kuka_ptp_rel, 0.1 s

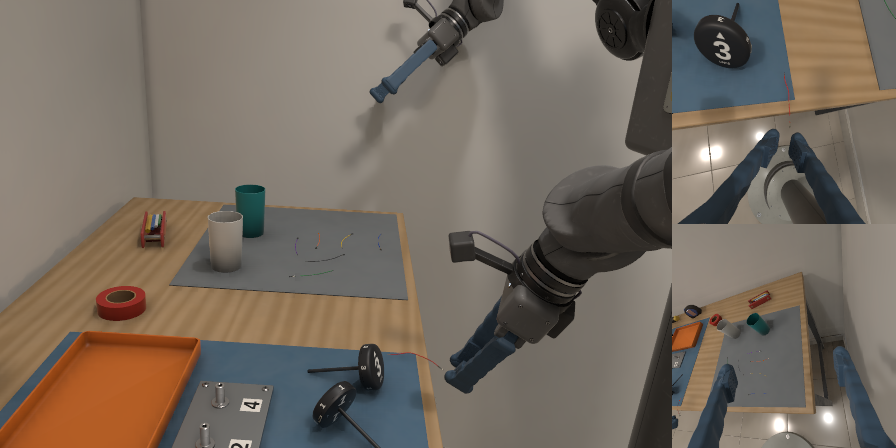R joints 156 18 113 136 74 71 -152, 349 -521 237, 74 7 -67, -16 -95 -28, 124. L joints 92 33 -126 125 -149 50 67, 420 42 -4, 25 -38 -89, -57 -80 18, 14. Camera 734 589 403, -25 -90 -35, -97 25 5

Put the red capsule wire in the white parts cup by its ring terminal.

R: PTP_REL {A1 -0.02, A2 0.09, A3 -0.01, A4 -0.09, A5 -0.05, A6 0.01, A7 0.02}
L: PTP_REL {A1 -1.05, A2 1.61, A3 0.44, A4 -1.52, A5 4.87, A6 -5.05, A7 -3.70}
